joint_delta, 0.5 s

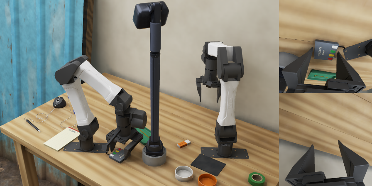R joints 9 8 97 80 88 11, 299 -246 123, -9 2 -100, 2 100 2, 75. L joints 106 -17 141 57 98 70, 0 151 20, 14 -2 -99, 57 82 7, 75. Camera -1199 -27 984, 87 6 -49, 7 -100 0

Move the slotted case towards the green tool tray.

L500504509486500501493
